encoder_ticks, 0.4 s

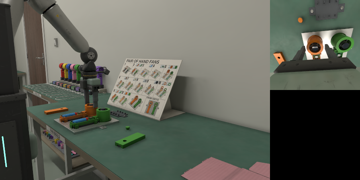R joints 63 19 -30 125 15 39 -13, 43 -397 67, 0 0 -100, -100 1 0, 69. Torso joints 426. Base. Camera -834 82 304, 75 -64 -18, -65 -76 -1
2769,2260,1710,3473,2214,2495,1902,69,426,0,0,2048

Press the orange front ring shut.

2762,2246,1703,3468,2202,2513,1913,69,426,0,0,2048
